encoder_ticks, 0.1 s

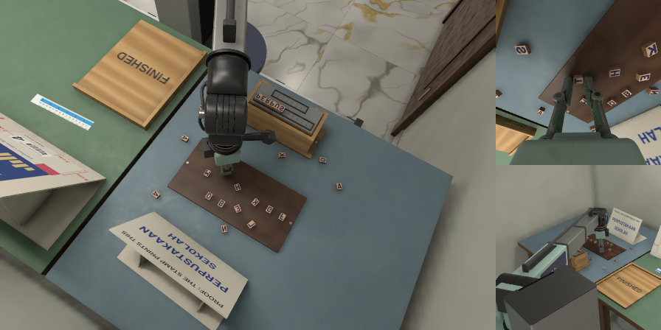R joints 61 83 203 178 0 -83 77, 454 -729 26, 0 0 -100, 68 -74 0, 21. Torso joints 644. Camera 603 -979 743, -13 36 -92, 86 50 7
2742,2994,203,178,2045,1101,2919,21,644

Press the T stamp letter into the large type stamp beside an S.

2742,2994,203,178,2045,1101,2919,0,644
